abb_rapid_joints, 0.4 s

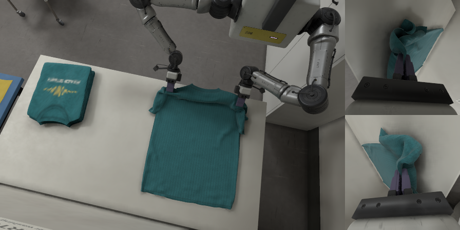R joints 77 89 -123 136 -4 -46 3, 363 -395 60, 73 0 -69, -69 0 -73, 3. L joints 87 1 -129 127 30 -98 50, 363 -4 59, 73 0 -69, 69 0 73, 3. Torso joints 305. Base. Camera 893 -305 1138, -34 -4 -94, -21 98 3
T_ROB_R: MoveAbsJ [77.0,89.1,-123.3,135.5,-3.9,-46.4,3.1], vmax, fine, tool0;
T_ROB_R: g_MoveTo 3.3;
T_ROB_L: MoveAbsJ [86.8,1.0,-128.6,126.9,30.1,-97.6,50.1], vmax, fine, tool0;
T_ROB_L: g_MoveTo 2.8;
Set_torso [305.3];
Set_base [0.0,0.0,0.0];

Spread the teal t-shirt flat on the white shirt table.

T_ROB_R: MoveAbsJ [72.1,87.5,-126.1,134.0,-15.9,-47.5,12.4], vmax, fine, tool0;
T_ROB_R: g_MoveTo 0.0;
T_ROB_L: MoveAbsJ [82.2,-1.3,-131.8,125.6,26.4,-100.9,52.8], vmax, fine, tool0;
T_ROB_L: g_MoveTo 0.0;
Set_base [0.3,0.0,0.0];
